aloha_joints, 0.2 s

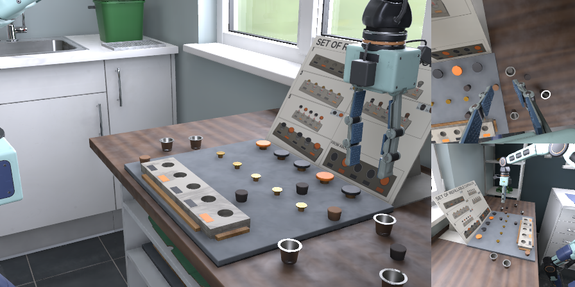R joints 31 56 2 55 -2 70 -29, 593 -331 131, -1 0 -100, -1 -100 0, 53. Torso joints 353. Camera -34 -797 424, 53 77 -34, 82 -57 0
[0.545, 0.972, 0.032, 0.961, -0.030, 1.220, -0.510, 0.39, 0.353]

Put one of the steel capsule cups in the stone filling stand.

[0.561, 1.114, 0.030, 0.813, -0.031, 1.214, -0.530, 0.39, 0.353]
